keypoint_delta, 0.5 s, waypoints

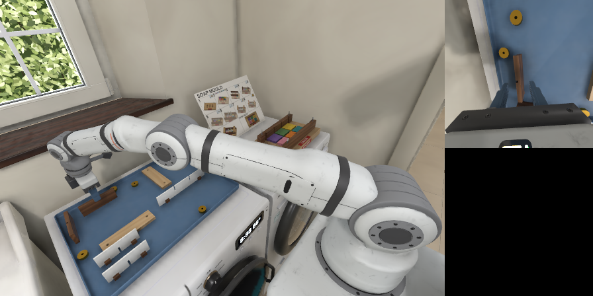R -496 495 518, -16 98 15, 72 22 -66, 44. Base. Camera 1424, -4 54 84, 100 7 0

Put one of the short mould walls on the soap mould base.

R502535501 B500500500
